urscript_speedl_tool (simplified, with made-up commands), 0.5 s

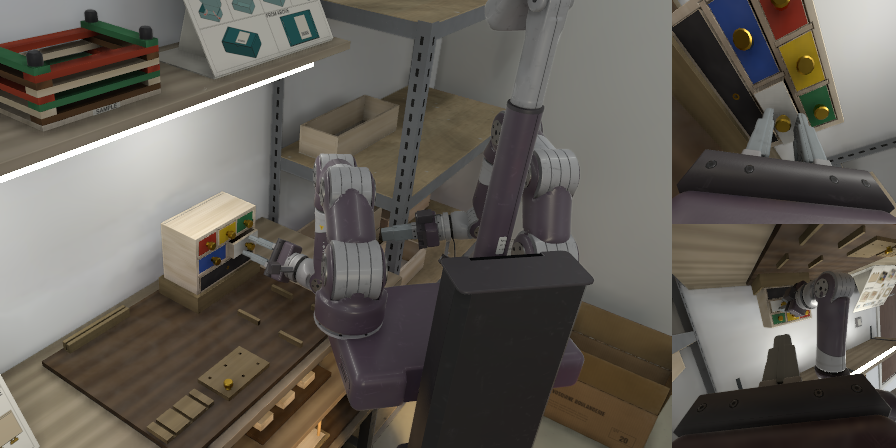R 191 831 1364, -97 26 5, -6 -1 -100, 0. L -135 905 1381, -83 1 56, 32 -82 48, 30. Base. Camera 1042, 4 51 86, 100 -8 0

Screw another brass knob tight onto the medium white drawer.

right: speedl(in_tool([0.000, 0.000, 0.000, 0.00, 0.00, 0.00]), a=5)
right: rq_move(254)
left: speedl(in_tool([0.000, 0.000, 0.000, -0.01, -0.01, -2.03]), a=5)
left: rq_move(175)
set_base([0.000, 0.000, 0.000])
